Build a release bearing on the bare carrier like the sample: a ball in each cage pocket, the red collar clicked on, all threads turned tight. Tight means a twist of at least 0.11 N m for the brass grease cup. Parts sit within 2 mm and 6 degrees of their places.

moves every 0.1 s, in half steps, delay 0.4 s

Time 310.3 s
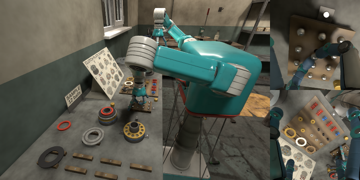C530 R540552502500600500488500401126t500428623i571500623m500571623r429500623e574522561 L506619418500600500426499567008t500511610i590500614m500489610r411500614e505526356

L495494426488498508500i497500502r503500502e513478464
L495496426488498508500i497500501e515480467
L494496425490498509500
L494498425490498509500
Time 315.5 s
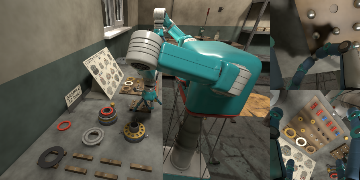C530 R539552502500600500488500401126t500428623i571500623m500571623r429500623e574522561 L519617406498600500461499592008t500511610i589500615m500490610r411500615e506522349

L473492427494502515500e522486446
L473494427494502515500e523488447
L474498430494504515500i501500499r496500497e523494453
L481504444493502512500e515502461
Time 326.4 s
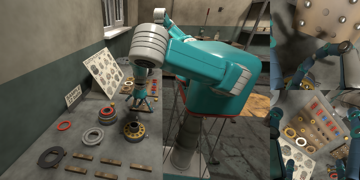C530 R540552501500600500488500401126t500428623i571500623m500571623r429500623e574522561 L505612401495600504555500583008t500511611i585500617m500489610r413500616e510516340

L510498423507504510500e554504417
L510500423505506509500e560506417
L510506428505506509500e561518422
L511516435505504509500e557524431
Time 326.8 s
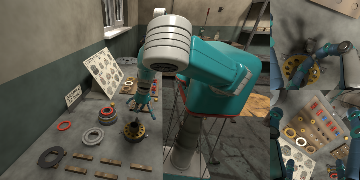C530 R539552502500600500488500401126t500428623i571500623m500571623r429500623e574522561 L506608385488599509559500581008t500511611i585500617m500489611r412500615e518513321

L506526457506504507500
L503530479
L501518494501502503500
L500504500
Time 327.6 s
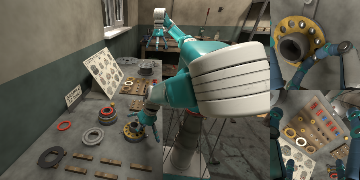C530 R540552501500600500488500401126t500428623i571500623m500571623r429500623e574522561 L508614363479596517564500577008t500511611i587500616m500489611r410500614e535520296

L502514501m500501500
L502510501t500501500m500499500
Lt500502499m500498500
Lt500503499m500497499
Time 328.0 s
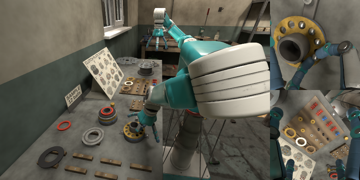C530 R540552502500600500488500401126t500428623i571500623m500571623r429500623e574522561 L508615363478596517564500577008t500511611i587500616m500489611r410500614e534520297

Lt500503500i503500498m500497500r498500499
L500494500i506500496r496500497
L500478500501502498500i507500495
L502458505499504497500i506500495
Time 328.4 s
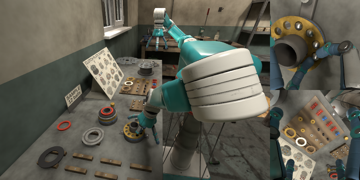C530 R540552501500600500488500401126t500428623i571500623m500571623r429500623e574522561 L508617363478596517563500577010t500511611i587500616m500488611r410500614e533522297

L508446527495510496500r497500497
L511446555492518492500t500502500i502500498m500498500r497500497
L517464582491524490500i503500497r497500497
L521484597491524490500
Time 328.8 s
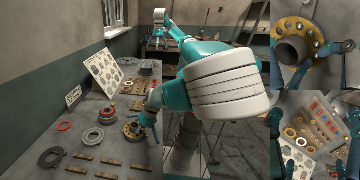C530 R539552501500600500488500401126t500428623i571500623m500571623r429500623e574522561 L508616363479596518564500577016t500515611i592500612m500485611r408500612e534521297

L522496604489524491500e423480619
L522500604489522491500i502500498e433486628
L522508604490522493500e444498628
L523520602490524493500e451514625
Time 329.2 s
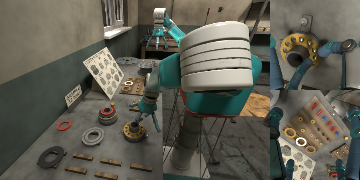C530 R540552501500600500488500401126t500428623i571500623m500571623r429500623e574522561 L510606371484598516571500571018t500516611i593500611m500484611r407500612e528514306

L522532595490524493500i502500498e460528620
L519538585490522493500e471536612
L515536566493516495500i502500498
L512530542496510498500i502500498
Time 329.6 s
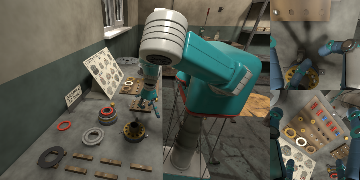C530 R540552502500600500488500401126t500428623i571500623m500571623r429500623e574522561 L516607396494599508583500555020t500517611i593500611m500483611r407500612e514511333

L506516520498506499500i504500496
L502504505
hold
hold
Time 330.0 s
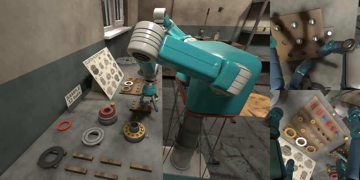C530 R539552502500600500488500401126t500428623i571500623m500571623r429500623e574522561 L520615414500600501591500542020t500517611i592500612m500483611r407500612e508518356

hold
L503508499
L505518498499500502500
L505522498
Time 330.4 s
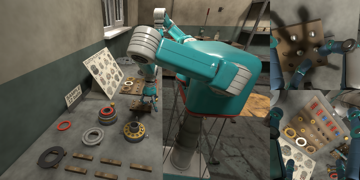C530 R540552502500600500488500401126t500428623i571500623m500571623r429500623e574522561 L521617417500600500592500539020t500517611i592500612m500483611r407500612e507520360

L503518497t500496500m500504500
L501512498t500495500
L501506498m500505500
Lt500496500m500505500
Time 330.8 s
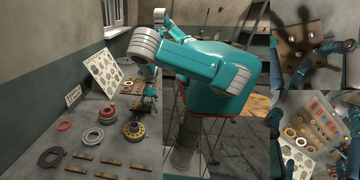C530 R540552502500600500488500401126t500428623i571500623m500571623r429500623e574522561 L521619416500600500592500539020t500517611i592500612m500483611r407500612e507521361

L502498501t500501500m500505500
Lt500501500m500501500
Lt500498499i503500497m500502498r497500497
L502494501t500496498i501500500m500504497r501500500
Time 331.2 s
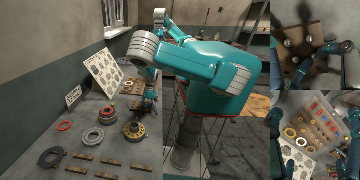C530 R540552502500600500488500401126t500428623i571500623m500571623r429500623e574522561 L521623416500600500592500539012t500512611i592500612m500487611r407500612e506523362

L501488498i498500501r502500502
L499474493502500501500t500497498i497500502r503500502
L498462484t500497498i495500504r502500501
L494456464504502502500i494500504r502500501
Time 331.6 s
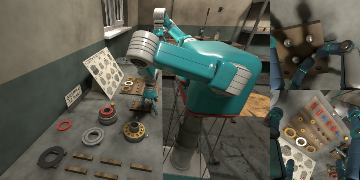C530 R539552501500600500488500401126t500428623i571500623m500571623r429500623e574522561 L521623416500600500592500539010t500512611i592500612m500489611r407500612e506523362

L489454445507502503500r505500503e518460425
L486456433509502504500i497500502r506500504e523464412
L486460428509502504500i497500502e528472403
L485468426509502504500e533482396
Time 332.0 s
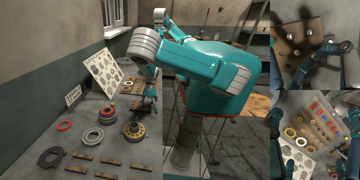C530 R539552502500600500488500401126t500428623i571500623m500571623r429500623e574522561 L521618415499600501592500539008t500511610i589500614m500490610r412500615e507520358

L484476423509502504500e540490400
L482486422507500503500
L482492422507500503500
L483498420509502504500
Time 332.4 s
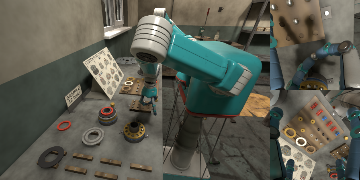C530 R540552502500600500488500401126t500428623i571500623m500571623r429500623e574522561 L518609401497600507593500538008t500511610i584500618m500490610r417500618e511513339

L483498420509502504500
L483498420507502503500
L482500422507502503500
L485514426509502504500e564520439
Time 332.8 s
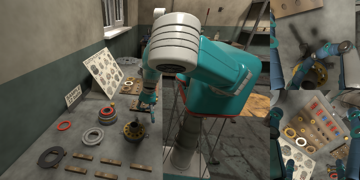C530 R540552502500600500488500401126t500428623i571500623m500571623r429500623e574522561 L513606385494599514593500537008t500511610i582500619m500490610r418500619e521512317

L487526435509500504500
L491534461505500502500
L496536483504502502500
L499522497
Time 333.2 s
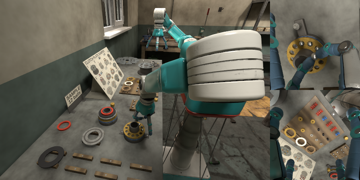C530 R540552502500600500488500401126t500428623i571500623m500571623r429500623e574522561 L508606368492598520593500536008t500511610i582500619m500490610r418500619e535517298

hold
hold
hold
L500506500500498500500
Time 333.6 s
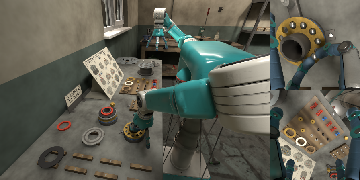C530 R540552501500600500488500401126t500428623i571500623m500571623r429500623e574522561 L506613358490596526594500535008t500511610i582500619m500490610r418500619e540521292

L500514500t500498499m500503498
L503514499t500499500m500501500
L502508501t500501500m500499500
L502504501t500502500m500498500
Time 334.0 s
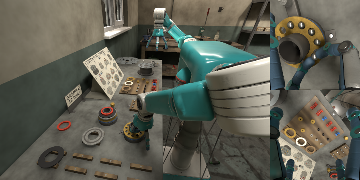C530 R540552502500600500488500401126t500428623i571500623m500571623r429500623e574522561 L506614358490596526594500535008t500511610i582500619m500490610r418500619e540522292

Lt500503499m500497499
hold
L501494498t500501500i505500497m500498500r495500497
L500478500500498500500t500501501i509500494m500498501r491500494
